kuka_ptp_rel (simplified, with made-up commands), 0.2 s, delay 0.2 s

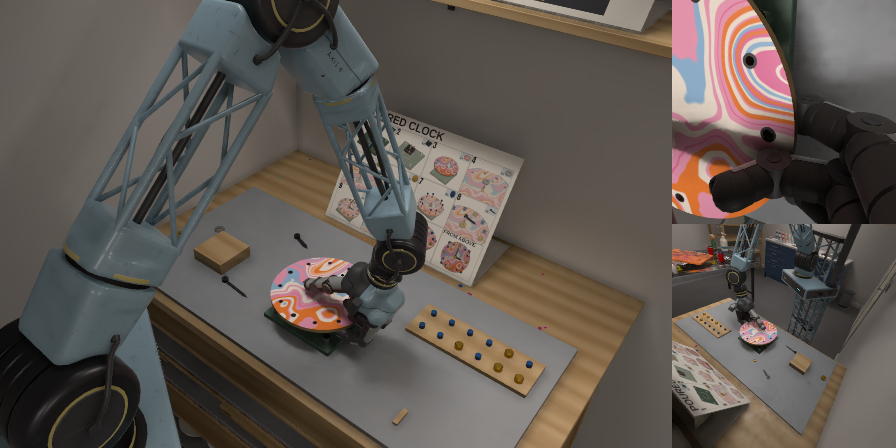R joints -27 39 -12 122 53 34 31, 538 239 909, -14 30 -94, 45 -83 -33, 66, tips 0 -117 161, 30 -12 164, 0 -27 118, -30 -13 163. Torso joints 582. Camera 164 -516 1778, 32 74 -59, 92 -39 2

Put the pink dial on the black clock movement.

PTP_REL {A1 -0.20, A2 0.30, A3 -0.05, A4 -0.22, A5 -0.33, A6 -0.17, A7 -0.02}
GRIP(70.9)
